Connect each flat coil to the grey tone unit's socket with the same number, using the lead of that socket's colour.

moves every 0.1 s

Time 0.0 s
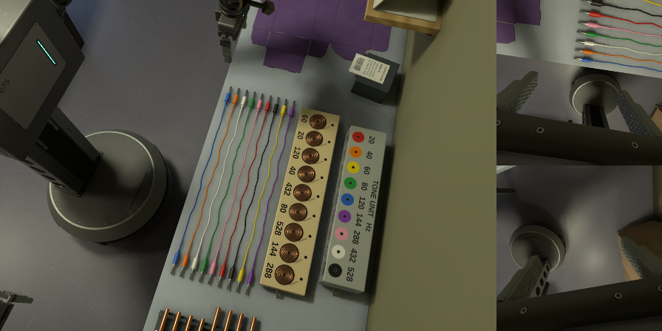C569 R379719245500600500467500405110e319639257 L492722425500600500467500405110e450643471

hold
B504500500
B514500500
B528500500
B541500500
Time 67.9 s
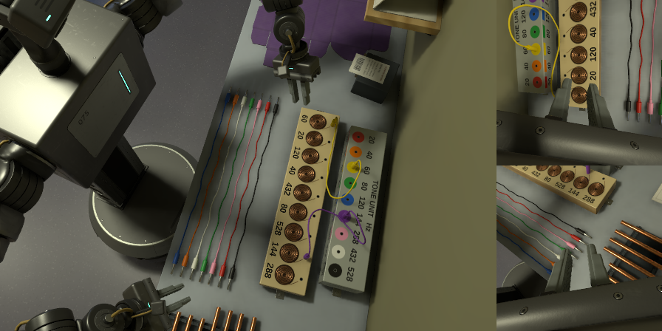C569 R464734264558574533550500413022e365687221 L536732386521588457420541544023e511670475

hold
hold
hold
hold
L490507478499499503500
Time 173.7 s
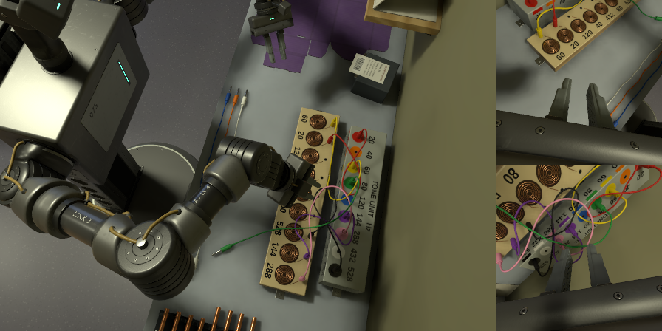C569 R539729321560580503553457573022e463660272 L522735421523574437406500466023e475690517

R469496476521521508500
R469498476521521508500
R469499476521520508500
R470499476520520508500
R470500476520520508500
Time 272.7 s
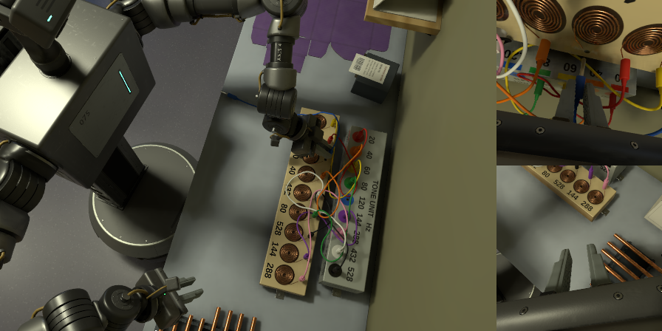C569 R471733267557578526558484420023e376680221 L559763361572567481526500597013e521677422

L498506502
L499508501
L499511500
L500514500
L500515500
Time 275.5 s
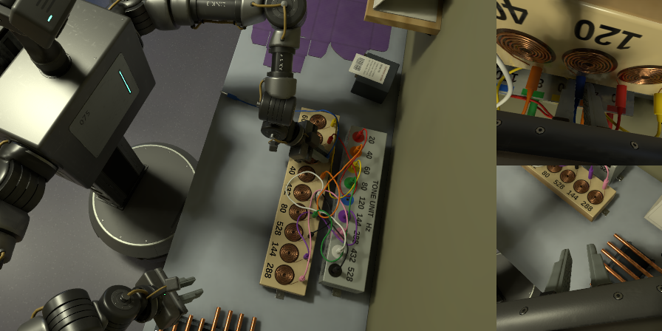C569 R471733267557578526558484420023e376680221 L559772361572566481526500597013e523686422

L499500500
hold
L498499500
L491488502
L483474505
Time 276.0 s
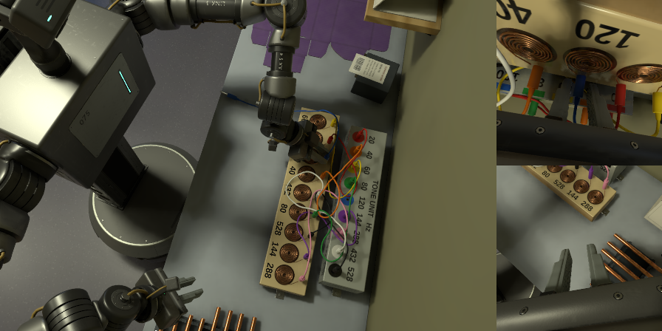C569 R471733267557578526558484420023e376680221 L558771362572567481526500597023e523685422

L479459506e493464497
L479450506499499501500
L480446509496494505500e486448504
L482448513492488509500e484446514
L486459516488484513500e485457523
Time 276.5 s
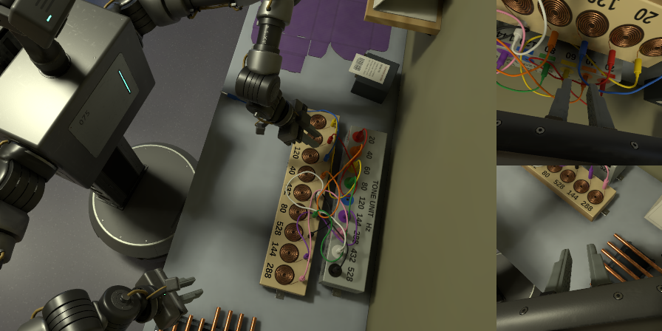C569 R471733267557578526558484420023e376680221 L548747366569570482519507598023e518663424

L488472517486482516500
L489482517485481517500
L490486516485481517500
L491489516485481516500
L490490515485482516500
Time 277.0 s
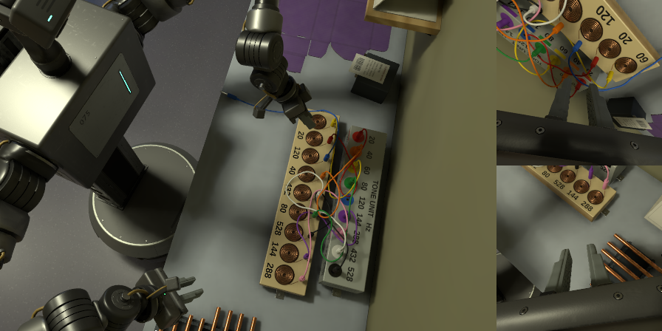C569 R471733267557578526558484420023e376680221 L542737374554582482482532593023e514655440

L490491515485482516500
L490492515485481516500
L490494514485481517500
L490495514485482517500e494507536
L491496514485482516500e493509536
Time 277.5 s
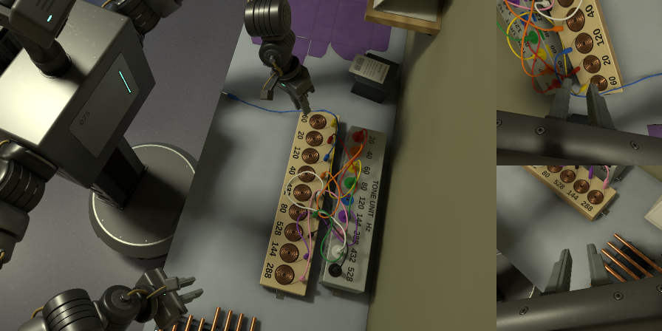C569 R471733267557578526558484420023e376680221 L537733381536590474444543571023e512658458

L491497514485482516500
L491498513485482516500
L491499513485481516500
L491500513485482516500
L491501513485482516500
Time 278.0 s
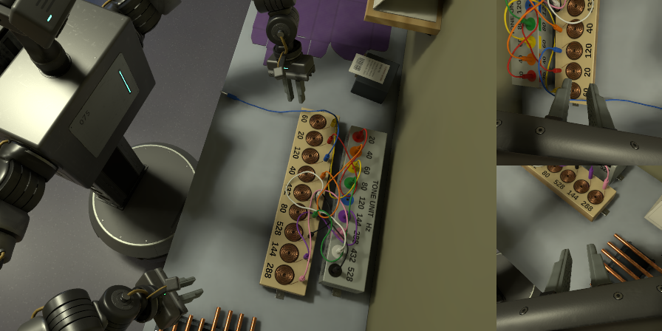C569 R471733267557578526558484420023e376680221 L533732388522589460415537536023e508666476

L491501513485482516500
L491501514485481516500
L491502513484482516500
L492503512485483515500
L495502508491489510500
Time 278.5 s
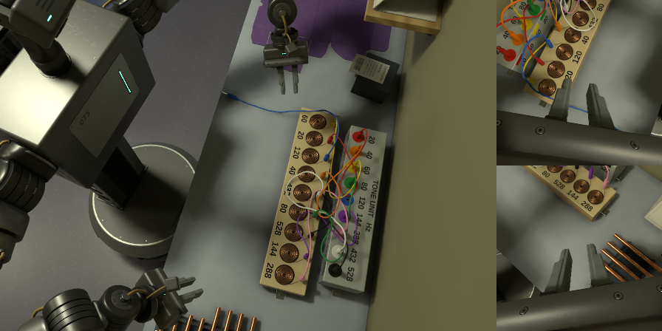C569 R471733267557578526558484420023e376680221 L528733394514581443401516499023e500678493

L498501503
hold
L500500499500500500500
L500500500
B500500503
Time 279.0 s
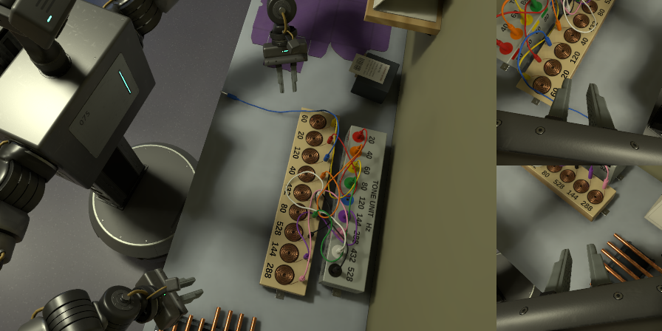C569 R471733267557578526558484420023e376680221 L528734395513579441401512495023e499680495

B500500513
B500500528
R501500501 L500500502 B500500543
B500500555
R501499503 B500500564
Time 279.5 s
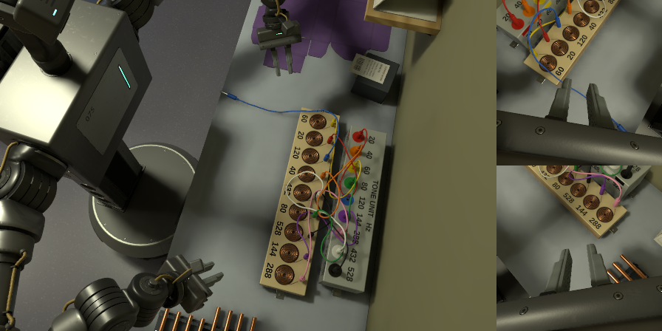C569 R484733278554578533568484428023e396680221 L525734412520579443402512483023e484680508

B500500569
R500500500 B500500572
B500500571
R500500500 B500500567
B500500559
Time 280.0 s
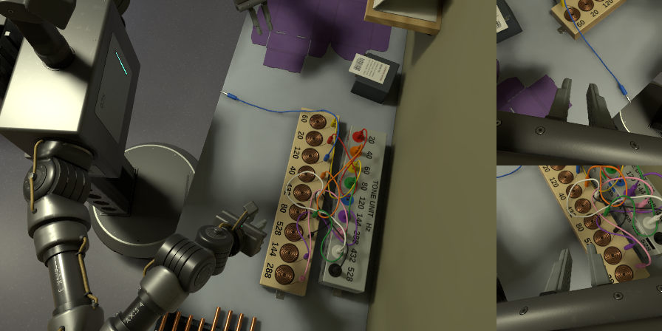C569 R508733308543578546584484449023e438680230 L512734448535579450410512458023e447680530

B500500550
B500500539
R499500498 L500500499 B500500526
B500500511
R499500498 L501500498
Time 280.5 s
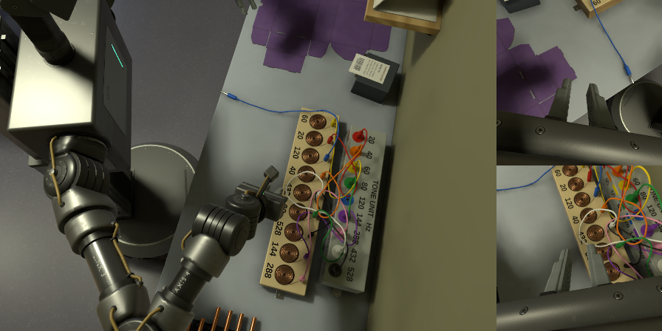C569 R516733324537578551590484460023e457680237 L502734464541579455417513446023e427680536

R500500498
hold
hold
hold
R494507526498489501500
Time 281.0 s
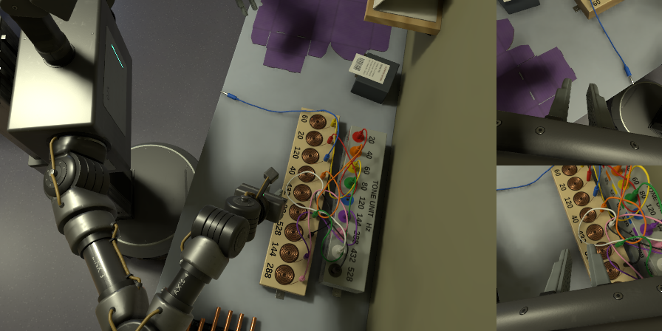C569 R516733324537578551590484460023e457680237 L503734463541579455416513447023e428680536

R489515551497478502500
R487519566496472503500
R487518566496471502500e550492546
R486517564497471502500e548493551
R485518562497472502500e546496557
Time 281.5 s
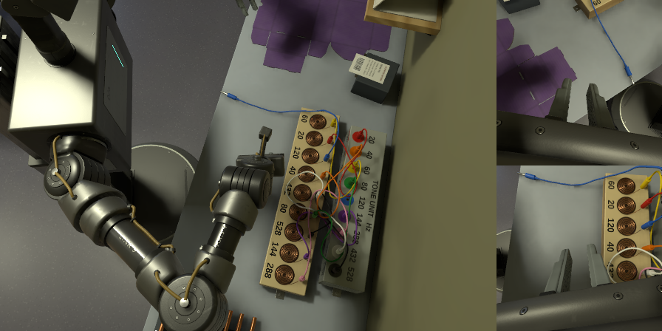C569 R511741353510582556599486503023e479677256 L503734463541579455416512446023e428680536

R485518562496472503500
R486518562496472503500
R486518563496471502500
R486518562497472502500e528500578
R486518561497472502500
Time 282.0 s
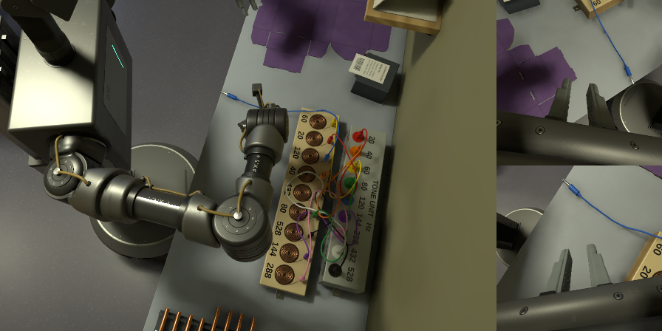C569 R504751384479586548586492551023e499677292 L503734463541579455416513446023e428680536

R486518560497472502500
R484520559496473502500
R482524559496474502500
R476532553497479501500
R473536544498485501500
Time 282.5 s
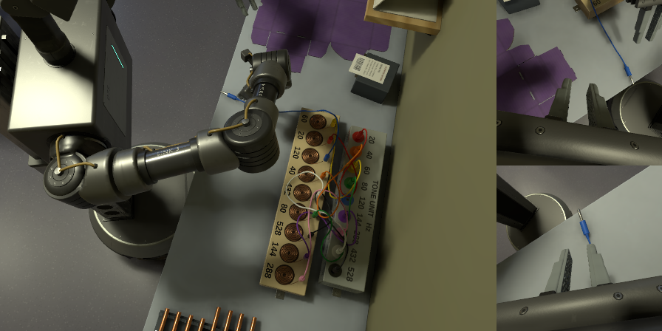C569 R495762413458587528555499584023e502681336 L503734463541579455416513446023e428680536

R481525525499492500500
R492510509
hold
R500500499501500500500
hold
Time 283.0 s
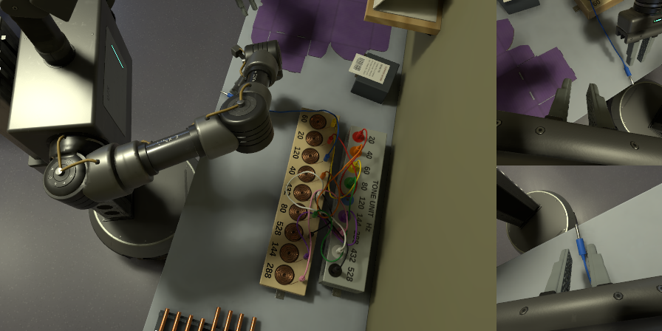C569 R490769420456587524548500588023e500685346 L503734463541579455416513447023e428680536

hold
R497511501503500506500
R493521502506499511500
R493526502507499513500
R495523503506499511500
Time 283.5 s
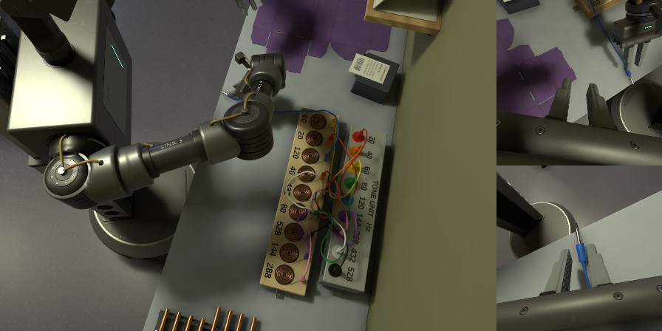C569 R488775421446579529547500588023e501694345 L503734463541579455416513447023e428680536

R496519502504500507500
R497515501502500503500
R499512500
R500511500
R500507500
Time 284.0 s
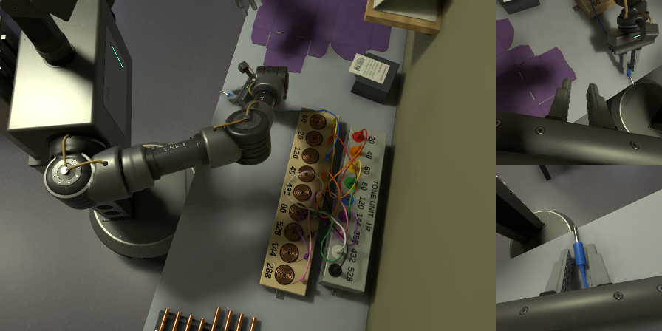C569 R487783421441574531547500588023e501702345 L503734463541579455416513447023e428680536

hold
hold
R500502500500500500477
hold
hold
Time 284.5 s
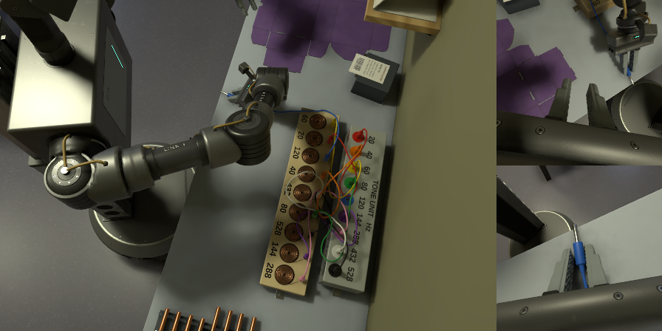C569 R487783421440574532547500588018e501702345 L503734463541579455416513447023e428680536

hold
hold
hold
R501492500500500499500
R503475498499500498500e502477494
R510460490499499495500e504461487
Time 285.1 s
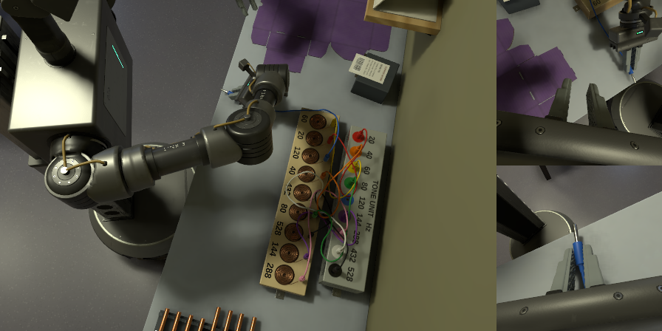C569 R488778421442575531547500588013e501699344 L503734463541579455416512447023e428680536

R519455477498498490500
R530459464496496484500
R537467455495495480500
R543471451494494477500
R545473449493494476500
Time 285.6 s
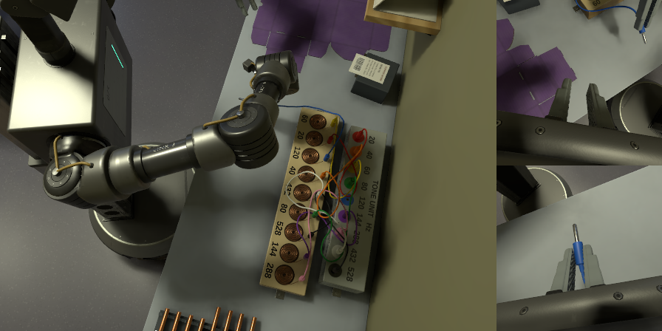C569 R505760401467592521539493592013e501674333 L503734463541579455416512447023e428680536

R546474448493493476500
R547475446493494475500
R547475446494494475500e485461475
R548475446494494475500e484464475
R548476447494494475500e486473473
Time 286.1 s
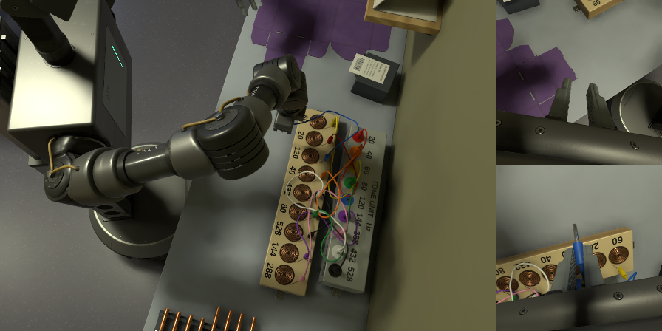C569 R529747374507599509524489596013e494653320 L503734463541579455416513447023e428680536

R548478447493494474500e491485467
R549479446493494474500e494493463
R550479446493493474500e495499459
R550481446494493474500e497508455
R549482446494494473500e499520448
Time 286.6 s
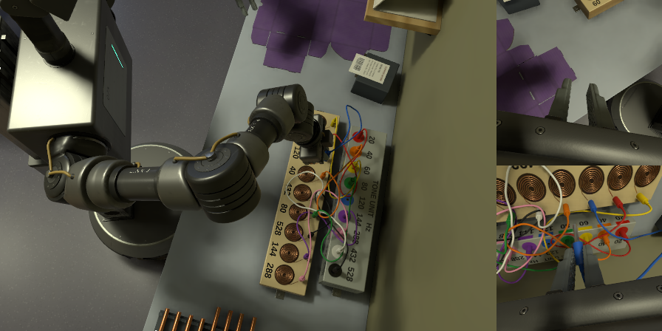C569 R553737347548587502509493599013e490650301 L503734463541579455416513447023e428680536

R547490447494494474500e500526449
R545502449494494475500e500534451
R536521459495495480500e503542460
R522540475497498487500
R510544490499499494500
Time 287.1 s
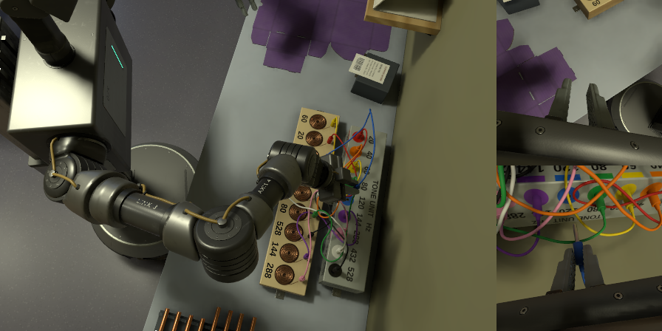C569 R570742328573568500500500600013e491667280 L503734463541579455416513447023e428680536

R503536498
R500521501e504519496
R499509501
hold
hold
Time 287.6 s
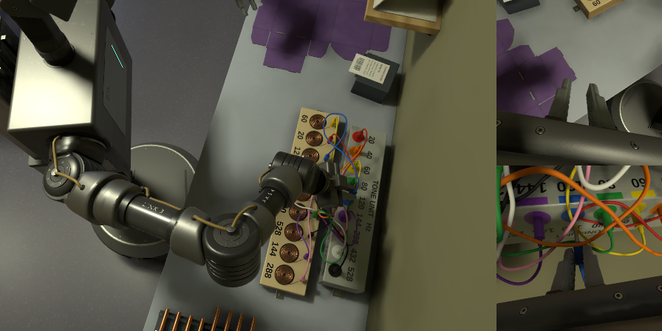C569 R570752327574567500500500600013e493675278 L503734463541579455416513447023e428680536

hold
hold
hold
hold
hold
hold
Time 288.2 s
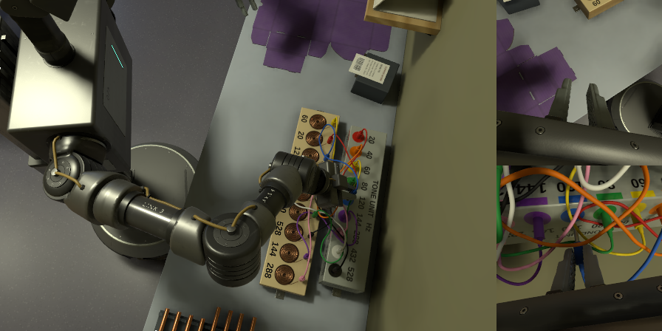C569 R570752327574567500500500600013e493675278 L503734463541579455416513447023e428680536

R500505501
R500511501
R500515501
R500516500
R500516500
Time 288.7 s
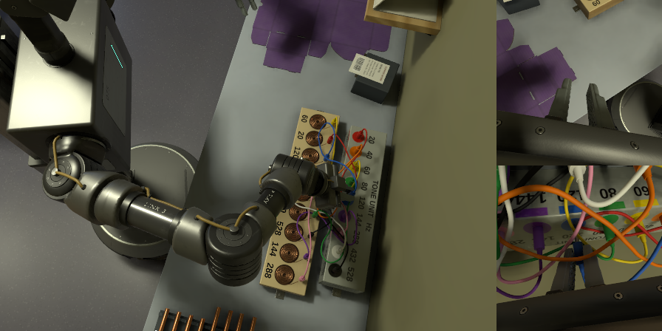C569 R570757327575566500500500600013e494678279 L502733463541579455416513447023e428680536

R500520500500500501500
R501513501
hold
hold
hold
R501514500
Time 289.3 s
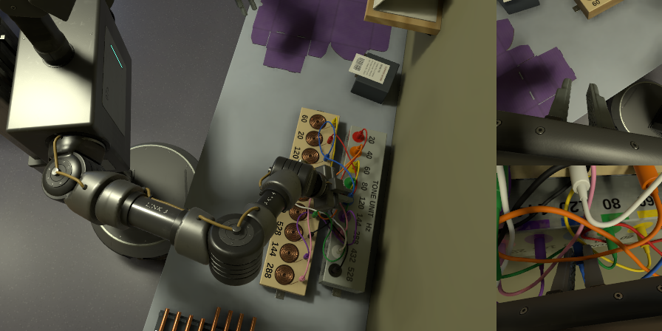C569 R570760328575566499500501600013e495680279 L502733463541579455416513447023e428680536

R501521501
R501521500
hold
hold
R501513501
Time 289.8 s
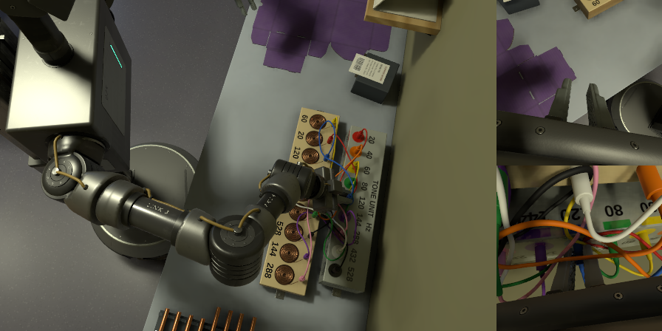C569 R570763327576565499500500600013e495683279 L502734463541579455416513447023e428680536

hold
R501513501
R501515501
R501516501
R501516501500499504500
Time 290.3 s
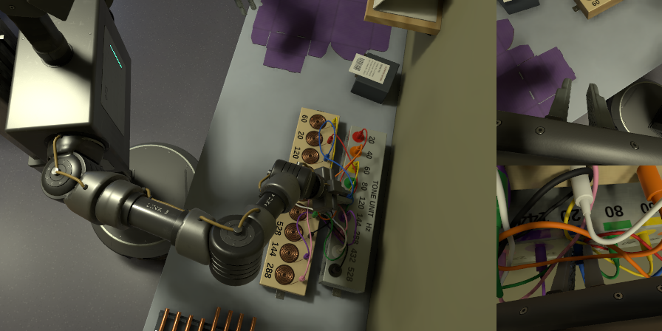C569 R570763327576565499501500600013e495683279 L502733463541579455416513447023e428680536

R501511501
R501502501500499503500
R501498501
hold
hold
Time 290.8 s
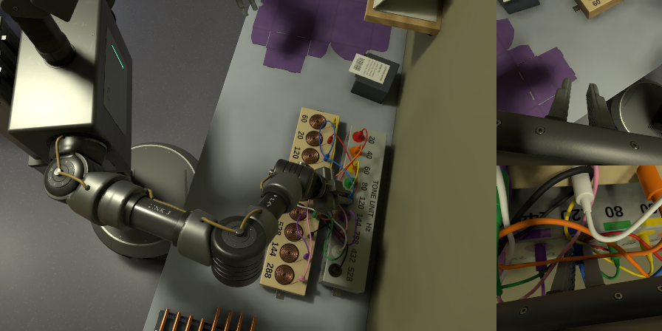C569 R570763327574567500500501600013e495682279 L503734463541579455416512447023e428680536

hold
hold
R501498501500500500510
R501499501
hold
R499498501
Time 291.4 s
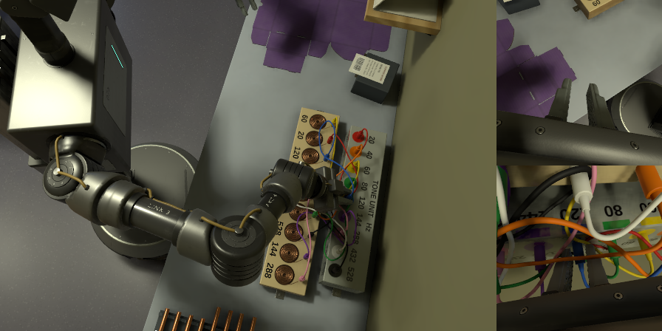C569 R570763328575567500500500600022e495682279 L503733463541579455416513447023e428680536

R490488500
R481473499
R478457500
R477448500501501501500
R477446498506506504500
